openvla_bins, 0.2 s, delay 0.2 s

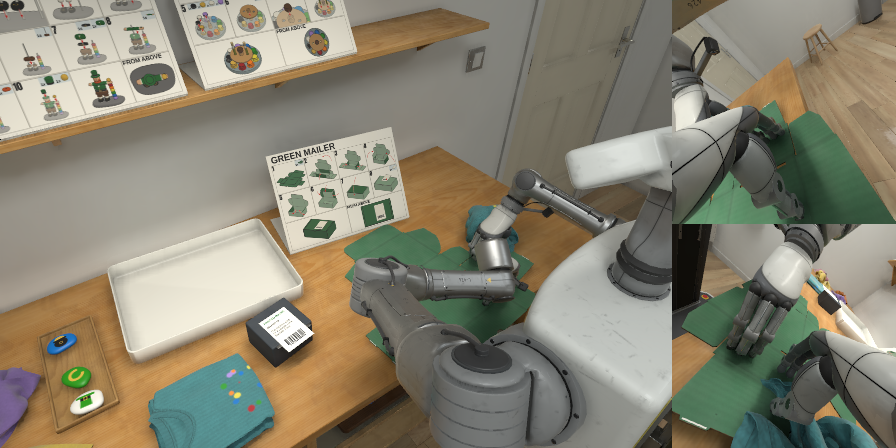R 445 89 1371, -2 74 67, -81 38 -44, 41, tips 14 23 134, 25 80 136, 6 81 135, -11 82 132. L 443 181 1278, -3 74 67, -67 48 -56, 104, tips 9 6 133, 25 -112 135, 7 -116 135, -11 -113 131. Base. Camera 1780, -2 -78 -62

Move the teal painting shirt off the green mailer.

128 127 128 128 128 128 155 128 128 128 128 128 128 128 128 128 128 128 128 128 128 128 128 128 128 218 128 128 128 128 128 128 127 129 128 128 128 128 128 128 128
